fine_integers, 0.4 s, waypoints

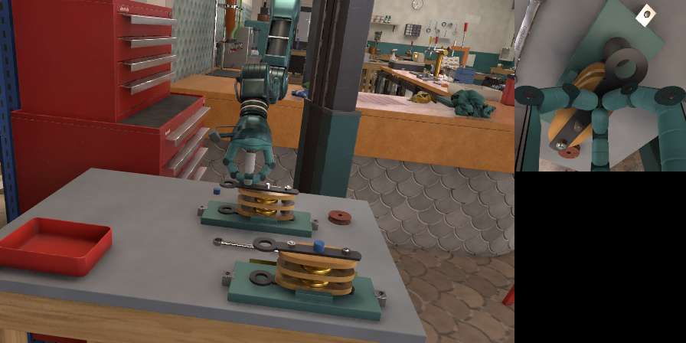R 289 444 939, 0 0 -100, -26 -96 0, 8, tips 0 -12 136, 10 6 135, -11 6 136. Base. Camera 544 1287 1277, -29 -90 -33, -96 28 10
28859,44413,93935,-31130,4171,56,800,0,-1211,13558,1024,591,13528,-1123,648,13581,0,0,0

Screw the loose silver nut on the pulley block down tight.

28903,44472,93774,-31418,-1943,71,1201,0,-1521,13562,1231,695,13537,-1323,748,13590,2,0,3
